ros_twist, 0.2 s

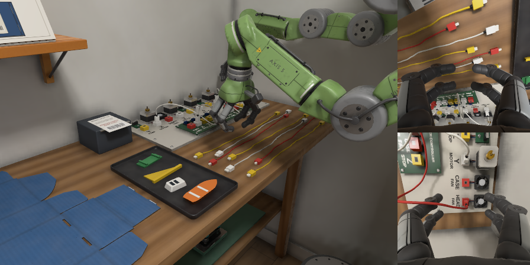R 701 -245 86, 9 19 -98, 100 2 9, 77, tips 19 -47 146, 18 46 146, -18 52 145, -18 -51 145. L 405 180 88, 12 -12 -99, 34 94 -7, 27, tips 19 21 131, 18 -22 131, -18 -21 130, -18 21 131. Base. Camera -28 831 416, 60 -69 -41, -75 -66 1

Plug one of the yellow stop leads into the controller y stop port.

right_twist: {linear: {x: -0.035, y: -0.095, z: 0.171}, angular: {x: -0.39, y: 0.01, z: 0.00}}
right_gripper: {position: 0.078}
right_thumb: {thumb_x: 0.000, thumb_y: 0.000, thumb_z: 0.000}
right_index: {index_x: 0.000, index_y: 0.000, index_z: 0.000}
right_middle: {middle_x: 0.000, middle_y: -0.005, middle_z: 0.002}
right_ring: {ring_x: 0.000, ring_y: 0.000, ring_z: 0.000}
left_twist: {linear: {x: 0.000, y: 0.000, z: 0.000}, angular: {x: 0.00, y: 0.00, z: 0.00}}
left_gripper: {position: 0.027}
left_thumb: {thumb_x: 0.000, thumb_y: 0.000, thumb_z: 0.000}
left_index: {index_x: 0.000, index_y: 0.000, index_z: 0.000}
left_middle: {middle_x: 0.000, middle_y: 0.000, middle_z: 0.000}
left_ring: {ring_x: 0.000, ring_y: 0.000, ring_z: 0.000}
cmd_vel: {linear: {x: 0.000, y: 0.000}, angular: {z: 0.00}}
